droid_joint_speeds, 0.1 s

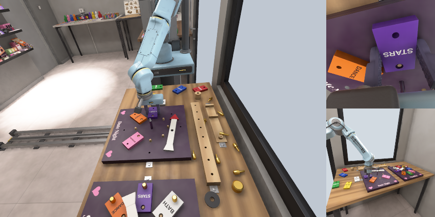R joints -13 56 -33 94 29 50 128, 611 -76 13, 0 0 -100, 3 100 0, 43. Torso joints 511. Base. Camera 1169 35 471, -78 -6 -62, 1 99 -10

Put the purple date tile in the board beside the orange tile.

[0.01, 0.01, 0.00, -0.02, -0.01, 0.02, 0.00, 0.26, 0.000, 0.000, 0.000, 0.00]
